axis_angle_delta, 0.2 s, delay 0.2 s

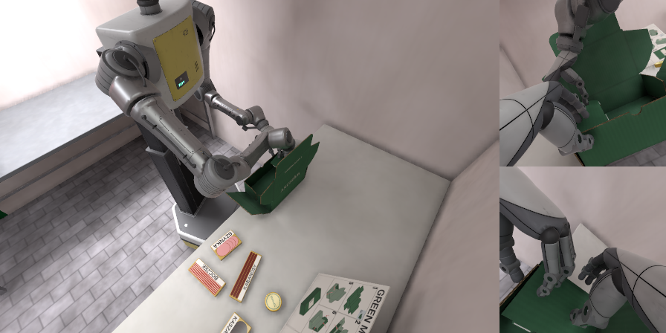R 549 81 901, 9 -5 -99, 42 91 -1, 54, tips 13 15 134, 25 86 135, 6 86 135, -12 87 131. L 461 91 890, 36 -37 -86, -84 27 -47, 31, tips 15 -28 134, 25 -74 136, 7 -75 136, -11 -79 132. Base. Camera 655 -649 1723, -27 58 -77, 93 37 -5

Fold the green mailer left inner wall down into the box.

right position: 0.2 0.2 -5.1; rotation: 0.80 -0.60 -0.06 0.8; gripper: 5.4; thumb: 0.0 0.0 0.0; index: 0.0 0.0 0.0; middle: 0.0 0.0 0.0; ring: 0.0 0.0 0.0
left position: -0.1 0.1 -0.7; rotation: -0.10 0.99 0.07 1.5; gripper: 3.0; thumb: 0.0 -0.1 -0.1; index: 0.0 0.0 0.0; middle: 0.0 0.0 0.0; ring: -0.1 0.9 -0.1
base: 0.0 0.0 0.0
